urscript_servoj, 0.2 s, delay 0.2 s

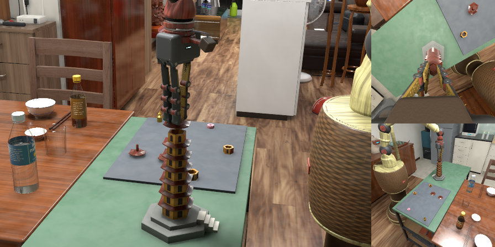R joints -34 14 26 84 0 55 64, 532 338 290, 0 0 -100, -50 -87 0, 22. Torso joints 227. Base. Camera 337 1301 649, 17 -92 -37, -98 -19 2
servoj([-0.5914, 0.2505, 0.4548, 1.4608, 0.0005, 0.9679, 1.1092])
rq_move(213)
set_torso([0.227])
set_base([0.000, 0.000, 0.0000])

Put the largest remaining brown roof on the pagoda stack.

servoj([-0.5923, 0.2609, 0.4680, 1.4654, 0.0006, 0.9399, 1.1100])
rq_move(228)
set_base([0.000, 0.000, -0.0001])
